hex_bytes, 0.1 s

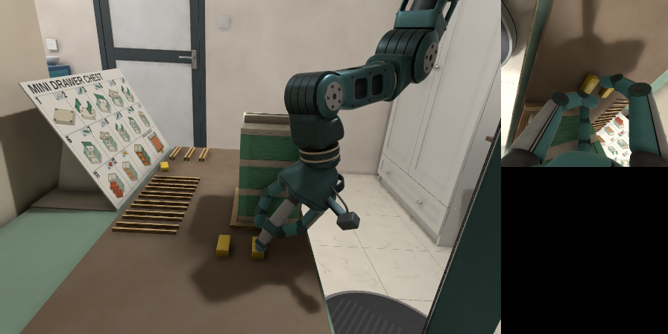R 50 298 422, -45 89 1, -89 -45 2, 43, tips 0 15 134, 31 18 152, -33 19 152. Base. Camera 345, 2 38 93, 100 -5 0

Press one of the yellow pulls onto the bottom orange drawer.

800800800800800800B2B8008047E5800800800800800800800800800
